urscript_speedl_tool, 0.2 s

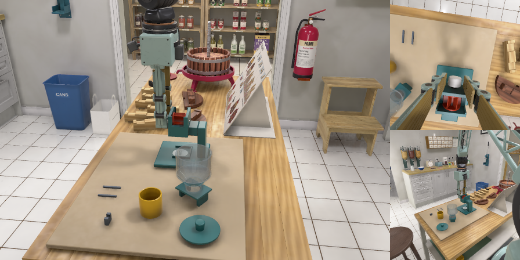R -88 421 928, 0 100 0, 11 0 99, 47. Camera 569, 0 45 89, 100 -1 0

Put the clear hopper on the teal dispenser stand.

speedl(in_tool([-0.001, 0.001, -0.081, 0.00, 0.00, 0.00]), a=5)
rq_move(187)
